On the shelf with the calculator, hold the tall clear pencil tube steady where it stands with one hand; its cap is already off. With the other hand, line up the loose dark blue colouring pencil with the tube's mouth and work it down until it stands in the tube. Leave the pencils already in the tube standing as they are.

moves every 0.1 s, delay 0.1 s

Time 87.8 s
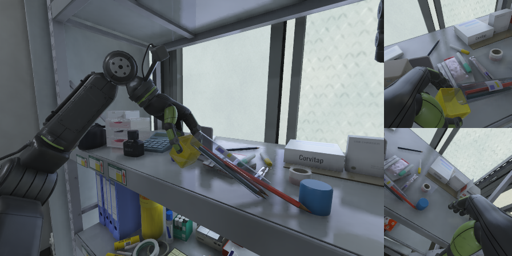C508 R541487282500600501562500578096t515488623i521606624m504606625r487607622l472604602e554493217 L497524350537589472439500421049t516488624i524424625m506424625r490457556l478458551e419540326

L499497499489499485500
L499500500489500486500
L498502500489500486500
L498502499488500485500
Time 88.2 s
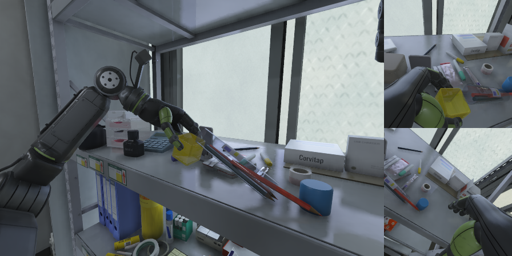C508 R541487282500600501562500578096t515488623i521606624m504606625r487607622l472604602e554493217 L498523350554573458439500421049t515488625i524424625m506424625r490457556l478458551e415547325

L499501499489500485500
L499501499489500486500
L499502499489500486500
L499502499489500486500
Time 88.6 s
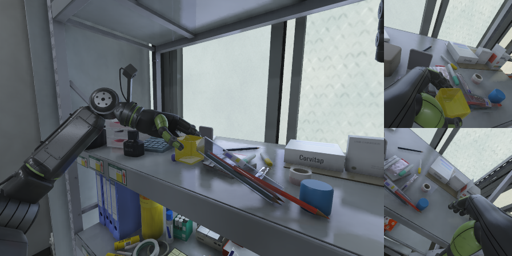C508 R541487282500600501562500578096t515488623i521606624m504606625r487607622l472604602e554493217 L498524350568550447439500421049t515488625i524424625m506424625r490457556l478458551e409556323

L499502499490500487500
L500502499492500490500
L500502498496500495500
L501502498500500500500
